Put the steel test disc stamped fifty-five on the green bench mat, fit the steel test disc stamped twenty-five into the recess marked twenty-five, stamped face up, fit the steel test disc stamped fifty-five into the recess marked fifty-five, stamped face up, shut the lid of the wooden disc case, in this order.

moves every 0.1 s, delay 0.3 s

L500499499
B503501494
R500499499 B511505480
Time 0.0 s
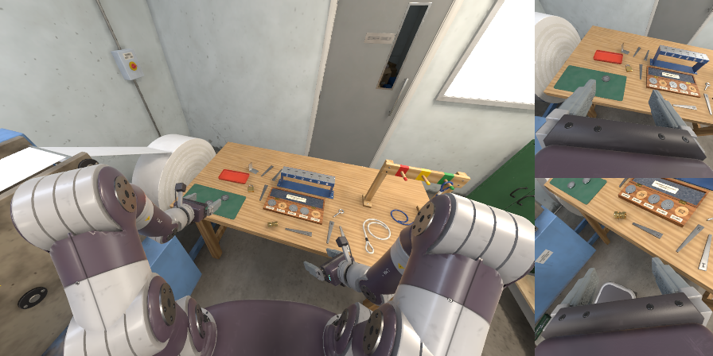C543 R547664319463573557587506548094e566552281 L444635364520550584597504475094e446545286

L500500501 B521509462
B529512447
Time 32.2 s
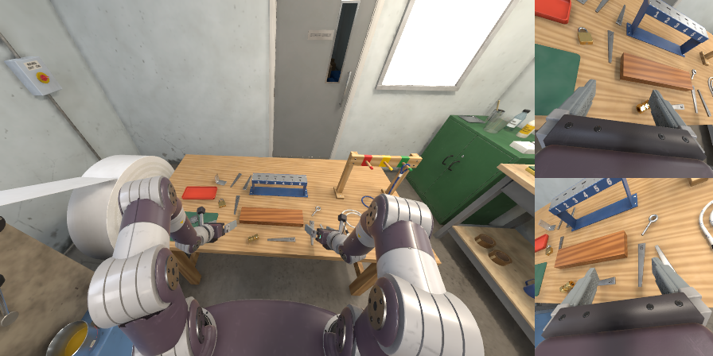C543 R557679359478565573596526506094e565574301 L455679364530564570595474483093e440573312

hold
hold
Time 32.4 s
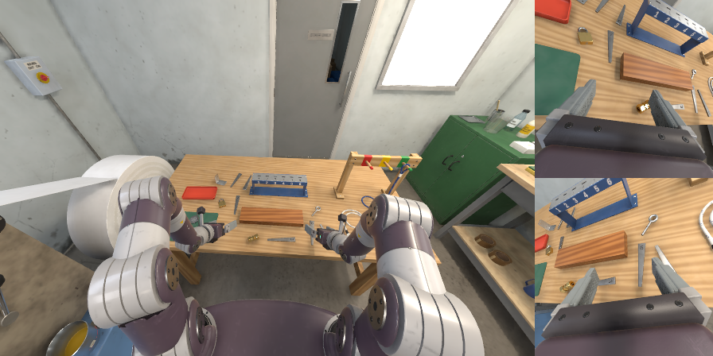C543 R557679359478565573596526506094e565574301 L455678364530564570595474483093e440573312

hold
hold
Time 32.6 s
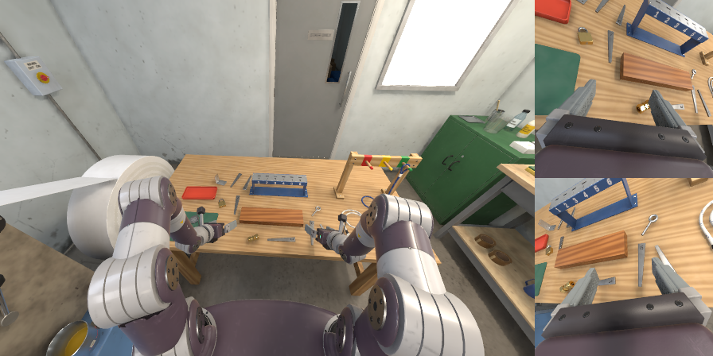C543 R557679359478565573596526506094e565574301 L455678364530564570595474483093e440573312

hold
hold
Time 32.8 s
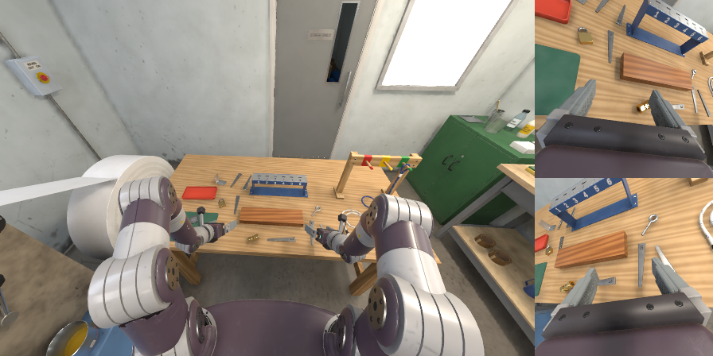C543 R557679359478565573596526506094e565574301 L455678364530564570595474483093e440573312

done
